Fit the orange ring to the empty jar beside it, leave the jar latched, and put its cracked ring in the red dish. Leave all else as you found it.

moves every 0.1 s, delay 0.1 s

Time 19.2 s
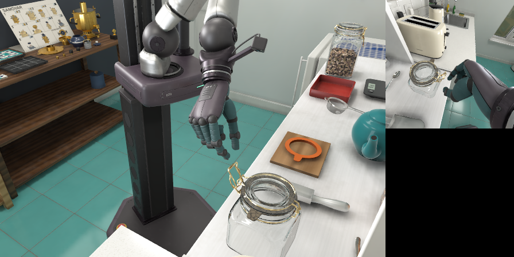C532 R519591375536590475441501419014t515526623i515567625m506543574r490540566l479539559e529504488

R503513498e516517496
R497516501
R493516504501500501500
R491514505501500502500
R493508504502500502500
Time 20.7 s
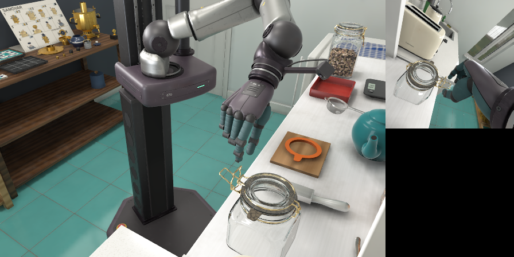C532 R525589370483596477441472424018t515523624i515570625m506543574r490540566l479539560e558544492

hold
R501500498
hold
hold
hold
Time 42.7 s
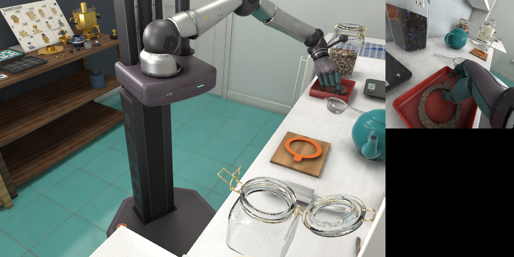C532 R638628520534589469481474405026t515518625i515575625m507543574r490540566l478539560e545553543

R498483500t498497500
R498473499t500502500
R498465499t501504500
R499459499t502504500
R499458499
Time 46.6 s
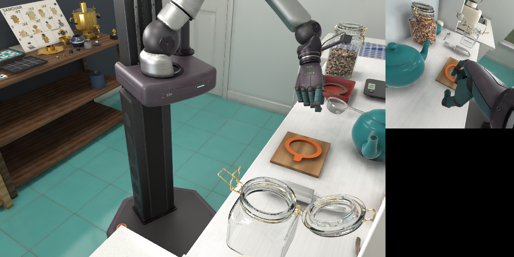C532 R592611449531593481455497411026t516518607i516576607m506543574r490540566l479539559e528507517

R459516436504505500500
R462521442503503500500
R465524448502502500500
R471522457e516510476
R477517467
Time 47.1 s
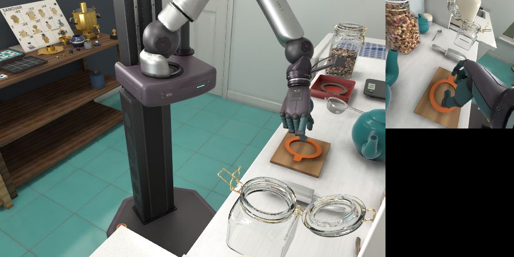C532 R577619424530594484450502413027t516518606i516577608m506543574r490540566l479539559e532507505

R486511480500501500500
R492505490
hold
hold
hold
R499505501
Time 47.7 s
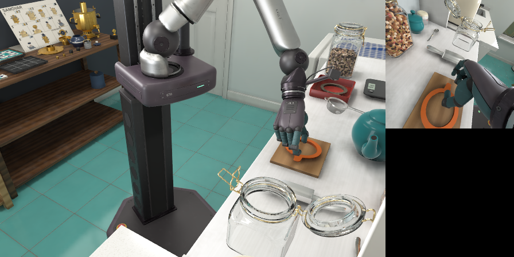C532 R572623418530594484449502414027t516518606i516577608m506543574r490540566l479539559e535509500

R499511501
R499519502500499499500
R499523502
R498522501
R498518501
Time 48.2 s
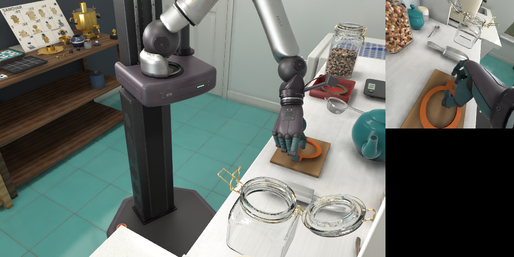C532 R573629418531594485450502413027t516518606i516577608m506543574r490540566l479539559e539513500

R499512500
R499507501
hold
hold
hold
R498500500
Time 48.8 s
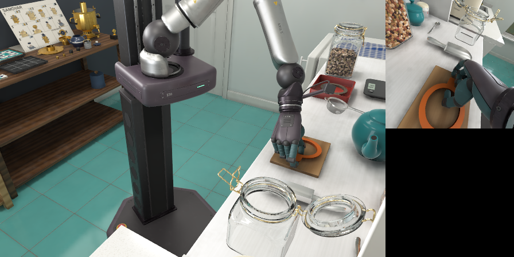C532 R573633418531594484450502413027t516518606i516577607m506543574r490540566l479539559e542517501

Rt501505500i501495500
hold
Ri501495500
Ri500495500
Rt500501500i500495500
Rt500501500i500495500
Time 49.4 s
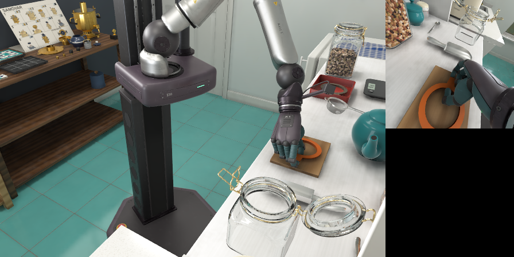C532 R572633418531594485450502413019t517522606i517570607m506543574r490540566l479539559e542517501

Rt500499500i500499500
Rt500502499i500499499m500500499r500500499l500500499
Rt500505498i500497498m500500497r500500497l501500497
hold
Rt501504499i501495499m500500497r500500497
Rm500500497r500500497l501500498
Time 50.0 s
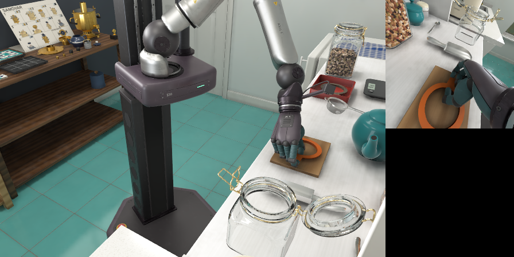C532 R572633418531594485450502413017t517524606i517568607m506543571r490540563l479539557e542517501

Rt500504499m500500497l500500498
Rm500500497r500500497l500500498
Rm500500497r500500497l500500498
hold
Rm500500497r500501498l500501498
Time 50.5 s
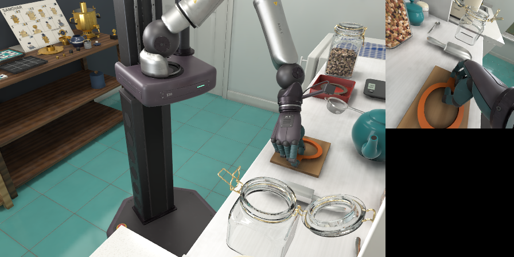C532 R572633418531594485450502413016t517524607i517568608m506543567r490540559l479539554e542517501

hold
R499500501
Rm500501499r499501499l500501499
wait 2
R498498500m500501499r500501499l500501499
R498495499
R495488494
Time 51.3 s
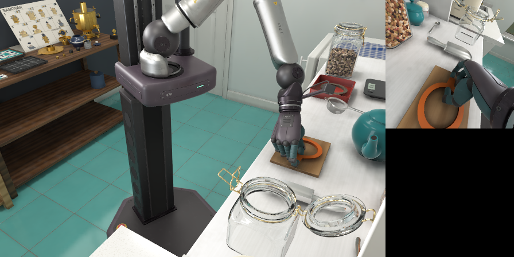C532 R572633418531594485450502413017t517524607i517568608m506545563r490542556l478542551e542517501

R491481487501500500500
R484471475502501500500
R477464463503502499500
R472458455504502499500
R470456452504502499500
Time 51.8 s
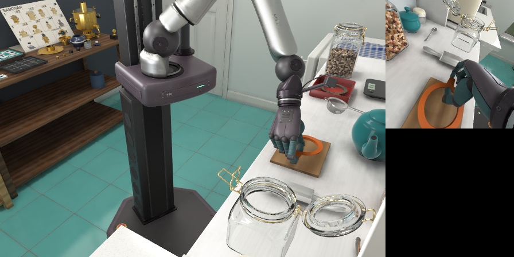C532 R567624410531594486449504414017t517524607i517568608m506545563r490542556l478542551e537510495

R470456451504502499500
R470456451504502499500
R469456451504502499500
R469455451504502499500
R468456450504502499500
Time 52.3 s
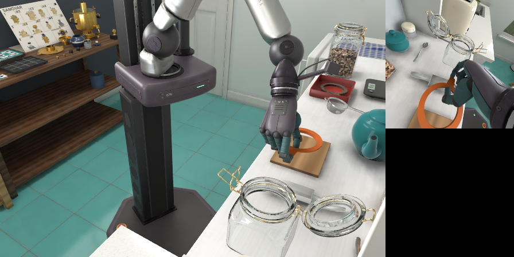C532 R556607391532594491447510416017t517524607i517568608m506545563r490542556l478542551e520499479

R468459448504502499500
R465468444504502499500e472498465
R463477440504502498500
R461487436504502498500
R460494435504502498500
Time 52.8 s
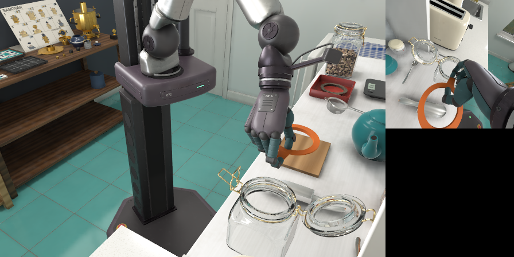C532 R542593369533594496444516418017t517524607i517568608m506545563r490542556l478542551e507496466

R461504437503502499500
R463512442503502499500
R472520456
R481523472
R490518486
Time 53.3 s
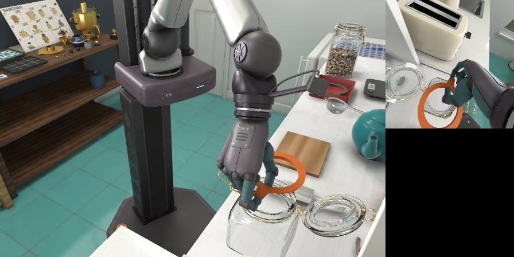C532 R529597346534594500443520421017t517524607i517568608m506545563r490542556l478542551e502503448

R495510495
hold
hold
hold
hold
hold
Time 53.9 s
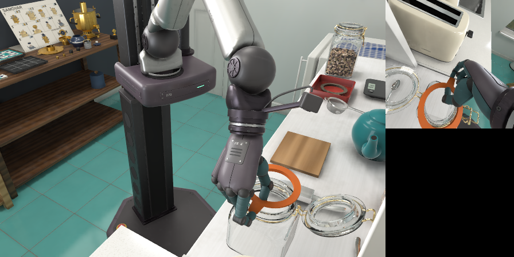C532 R527601344534594499443520421017t517524607i517568608m506545563r490542556l478542551e502506444

hold
R500499501
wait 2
R500503502501498500500
R500506503501496499500
R500509502
R499508502
R499507501
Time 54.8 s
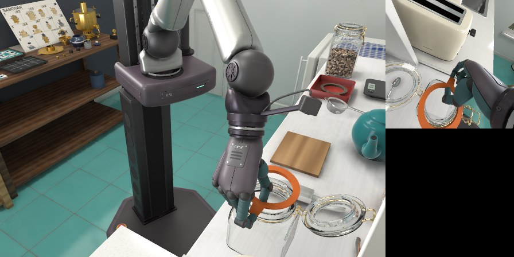C532 R527603344535594501445521419017t517524607i517568608m506545563r490542556l478542551e502506443

R499505501
R499504500
R498503500
R498502499499500500500
R498501499498500501500
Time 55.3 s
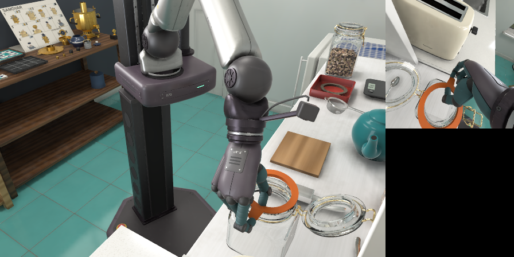C532 R527605344535594501446521419017t517524607i517568608m506545563r490542556l478542551e502507442

R498500499497500502500
R498499499495500504500
R498499499494500504500
R499499500493500505500
R499499501493500505500
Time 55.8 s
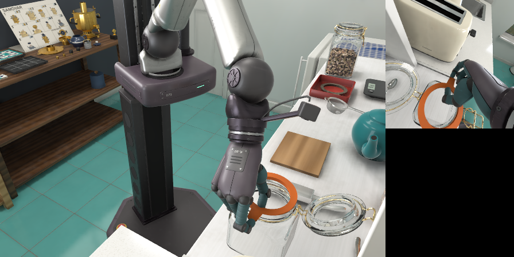C532 R527605343531595496445515418017t517524607i517568608m506545563r490542556l478542551e504507444

R500499501493500504500
R499499501495500503500
R499499501
hold
hold
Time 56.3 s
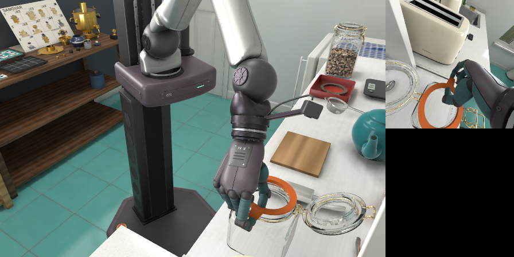C532 R527605343527596489445506417017t517524607i517568608m506545563r490542556l478542551e510507447

hold
Rt500502499i500497499
Rt501500500i500499500
Rt500498500i500502500
Rt500495501i500504500
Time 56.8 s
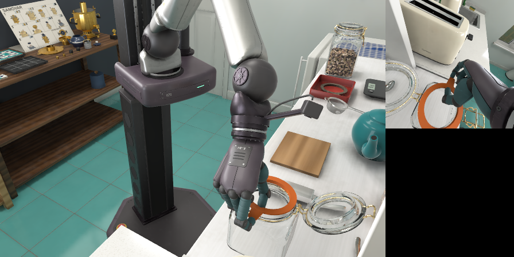C532 R527605343526596489445506417018t517524607i517568608m506545563r490542556l478542551e510507447

Rt498493500i499508500m500499503r500499502l500499501
Rt498494499m500499506r500497503l501497503
Rt499498499i499504500r500499506l500499504
Rt500501499m500500506r500499504l500499503
Rm500500506r500500503l500501504
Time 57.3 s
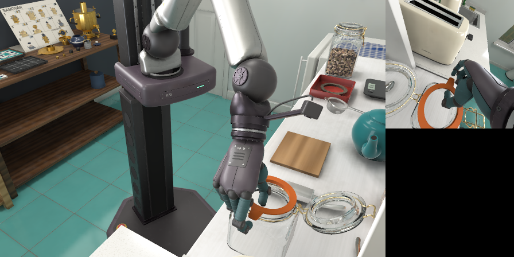C532 R527605343527596489445506417028t516517607i516576608m506544568r490540561l478540554e510507447

Rr500500502l501499504
Rr500500502l501499504
R499498501m500500501r500500502
R499496501r500500502
R499493501r500500502
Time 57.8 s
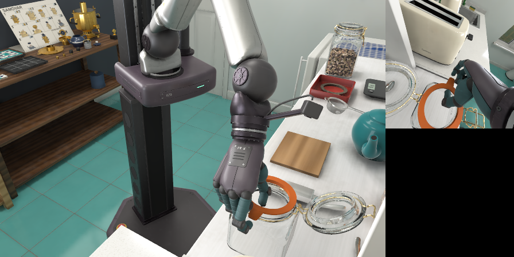C532 R527604343527596489445506417027t516518606i516576608m506544574r490540564l479539559e510507447

R499488501
R499481500
R499476500
R499474500
R499479501
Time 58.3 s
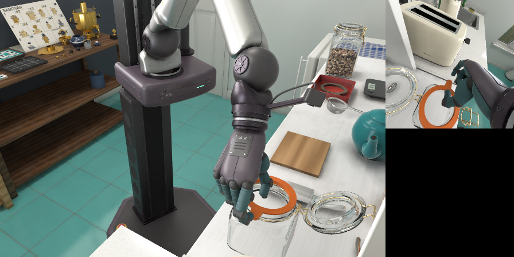C532 R527599343527596489445506417027t516518606i516576608m506544574r490540566l479539559e508505449

R499486501
hold
hold
R499499500
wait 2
Rt501499504i499503506
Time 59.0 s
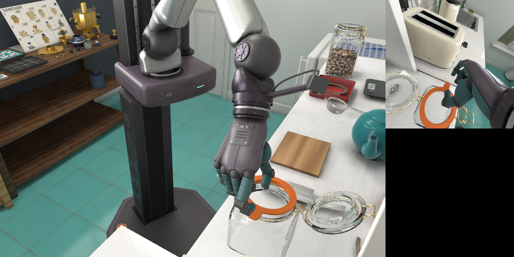C532 R527594343527596489445506417027t516518606i516576608m506544574r490540566l479539559e507504450

Rt503491513i498512514
Rt501481517i499523516
Rt497474512i500524509
Rt498479504
Rt499489500i501506499
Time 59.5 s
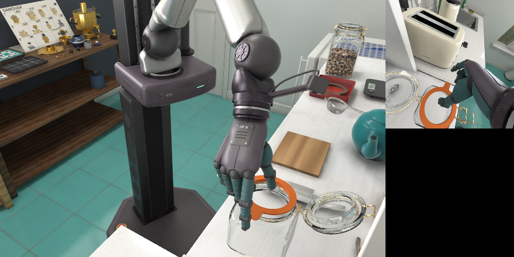C532 R527594343527596489445506417063t516495624i514603624m506544574r490540566l479539559e507504450

Rt500496499
hold
R500498501t499509501i500495502
R504493502499499499500t500516501i500488502
R509486502497499499500
R517476503495498498500t500511500i500488500
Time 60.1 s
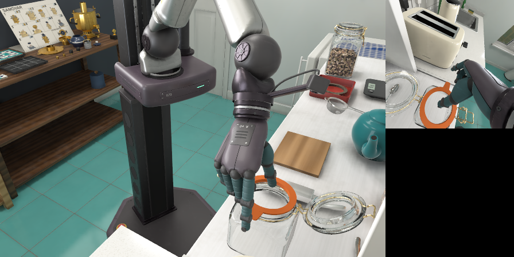C532 R527594343527596489445506417060t515497625i515600625m506544574r490540566l479539559e507503451

R523469504494498497500t500512500i500490500
R529467503495497495500t500514500i500489500
R532471501497496494500t500513500i500489500
R534478497500495493500t500510500i500490500
R535485494502495493500i500489500
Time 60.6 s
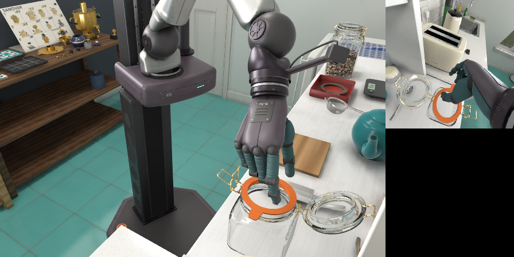C532 R537583344531594484448503415031t515517625i515582626m506544574r490540566l479539559e507501455

R534493492505495492500t500501500i500494500
R533498491506495492500
R533501490507494491500t500506499i500492499r500500499l500500499
R532502490508494491500t500502500i500498500r500500501l501500500
R532503490508494491500t500506499i500492499r500500499
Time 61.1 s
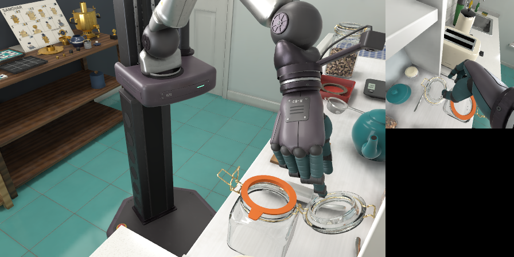C532 R551580341542590492455513412020t515522624i515571626m506544574r490540566l479539559e506504449

R531503490508495491500t500499500i500502500r500500501l500500501
R527502491506495493500
R521502493505496494500
R513500496
Rt500499500
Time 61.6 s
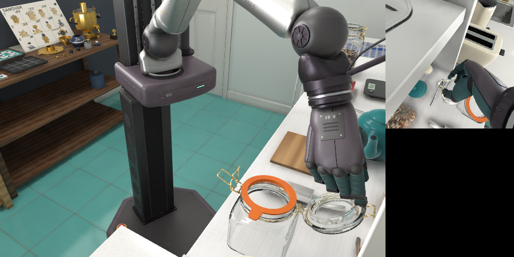C532 R564581337551586504463526411018t515524624i515570625m506544574r490540566l479539560e506512439

hold
hold
hold
R501505499
R503511497
R505517495
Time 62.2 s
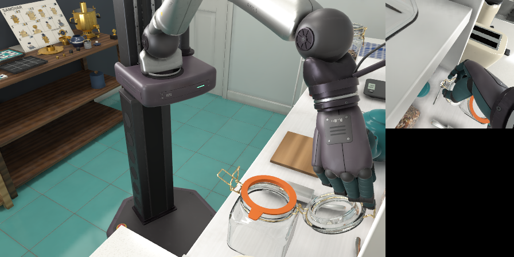C532 R565581336553585506465528411019t515523624i515570625m506544574r490540566l479539560e506514438

R505519494
R504518496
R503516498
R502513500
R501510502
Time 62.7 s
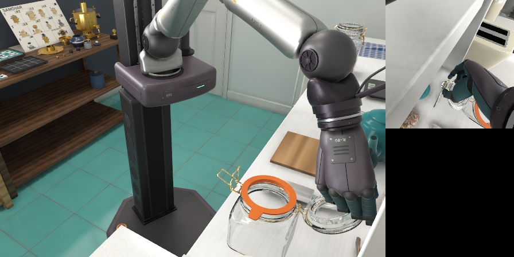C532 R568589334553585506465528411019t515523624i515570625m506544574r490540566l479539560e509518435

R501506503
R502502505
R502500506
R502498507
R501497506500499500500
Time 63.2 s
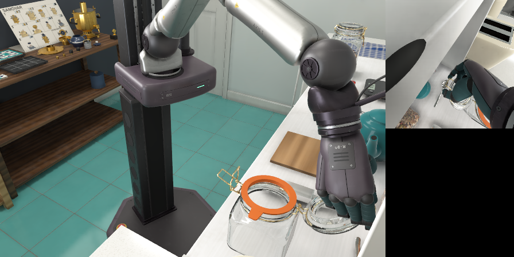C532 R569591335553585506465528411019t515523624i515570625m506544574r490540566l479539560e509518435

R499495505501498500500
R497492504502495500500
R494487503504492500500
R490482504505487500500
R487478504505482501500
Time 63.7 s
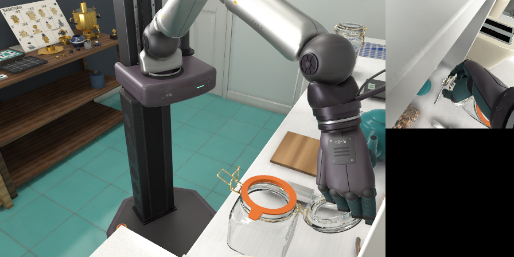C532 R569590337552585510469530410019t515523624i515572625m506544574r490540566l479539560e508517435

R484478505504478502500i500498500
R484479505503476503500
R484483506502476504500i499497500
R485485506500476505500
R485487508497477506500
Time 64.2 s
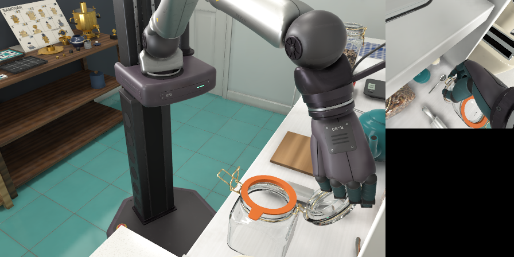C532 R563582340544585528494534406019t515523624i515571626m506544574r490540566l479539560e500517431

R485488509494477507500i500498499
R484489510491478507500e485489504
R483490510488479507500e484485508
R483491511486481505500
R482491511484483504500
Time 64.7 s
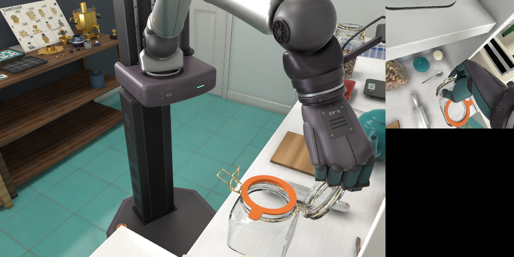C532 R557578343526591532520527406018t515523624i515570625m506544574r490540566l479539560e494515431

R480492513481488502500
R478493514479493499500
R477495516477497498500i501500500
R477497517476499497500
R477500517476502498500i500501500
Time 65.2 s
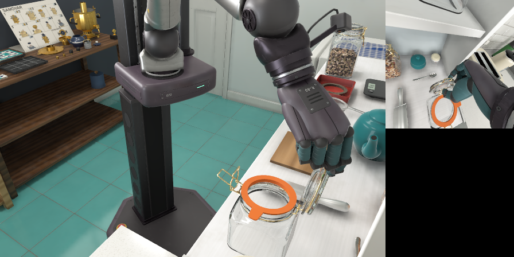C532 R549575347520597511535503406018t515523624i515569625m506544574r490540566l479539560e485503442

R477502517476503498500
R476504516476505498500
R477505515477506497500
R480506513481508498500
R485505510486509498500
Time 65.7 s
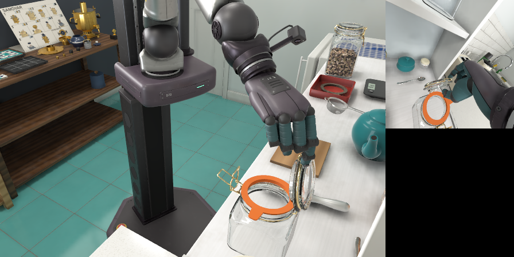C532 R540576352522595477531471409019t515523624i515570625m506544574r490540566l479539560e483493457

R488504508490509499500
R489503506492510499500
R489504506493510500500
R490504506494511501500
R490505506494511501500
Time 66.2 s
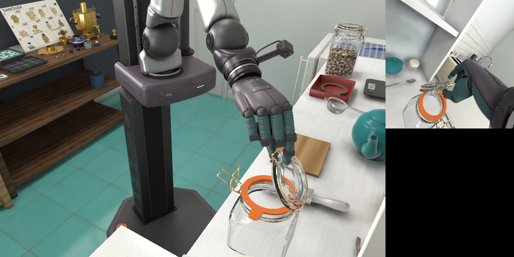C532 R535578354519590460519457412019t515523624i515570625m506544574r490540566l479539560e495492466

R490505506494512502500
R488508507494515503500
R487509508494518504500
R488510508495518504500
R490507507495516504500t500501501
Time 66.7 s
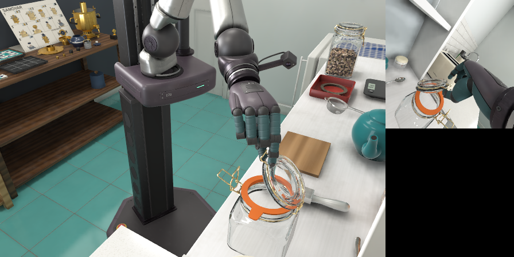C532 R530581357509587451504451413019t515523624i515570625m506544574r490540566l479539560e512496474

R491506505497514504500
R492506505498512504500
R494505504499511503500t500502500
R495504503499510503500
R495505502499509503500t500502499
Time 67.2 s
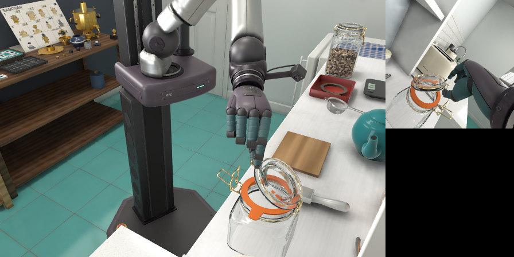C532 R527585359494585447490447416019t515523625i515570625m506544574r490540566l479539560e535509484

R496504502499508502500
R496504502500507502500
R496504502500508502500
R495507503501511503500
R495512504502515504500
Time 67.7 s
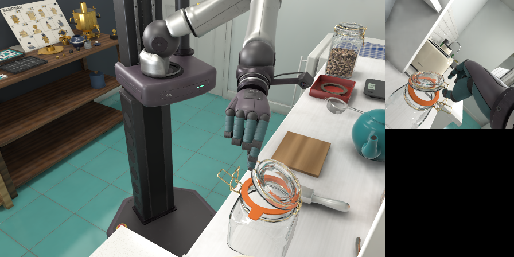C532 R525587360485584448482446418018t515524624i515570625m506544574r490540566l479539560e554535493

R494514504503517504500
R493515503504517503500
R493511502503513502500t501500500
hold
R497502501
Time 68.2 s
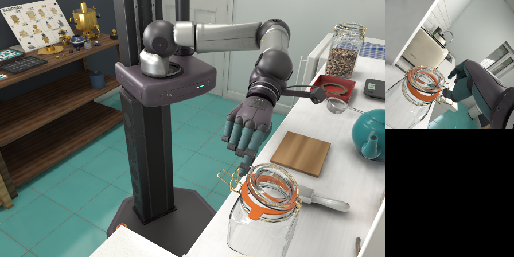C532 R523592361472585456468448420018t515524624i515570625m506544574r490540566l479539560e562570493

hold
hold
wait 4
R498499499
hold
hold
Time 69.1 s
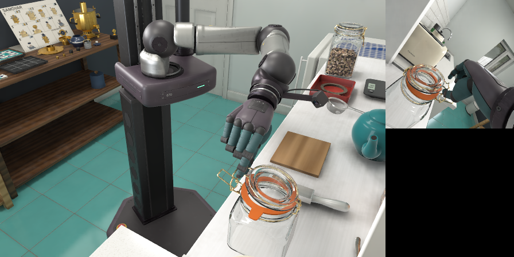C532 R522592361470585457466449421019t515523624i515570625m506544574r490540566l479539560e562573492

Rt500501500
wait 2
R498505501501503500500
R497511502503508500500t500502499
R496515502504510501500
R497514501503510501500
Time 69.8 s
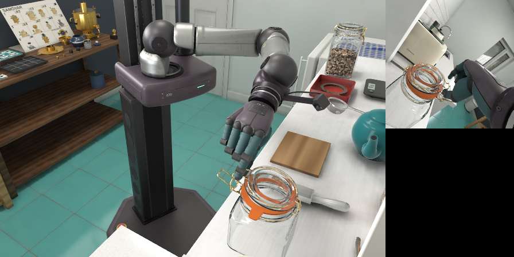C532 R522594361468586460463450422019t515523624i515570625m506544574r490540566l479539560e562574491

R497510501503507501500
R498507500502505500500
R498504500t500501500
R498503500501502499500
R498502500501502499500
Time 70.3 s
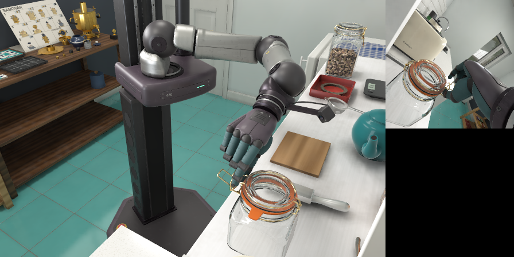C532 R522598362464587466457452424019t515523624i515570625m506544574r490540566l479539560e562580489

R498502500t501502501
R498502500500502500500t501501501
R498502500
R499502500500502500500t501500500
R499502500
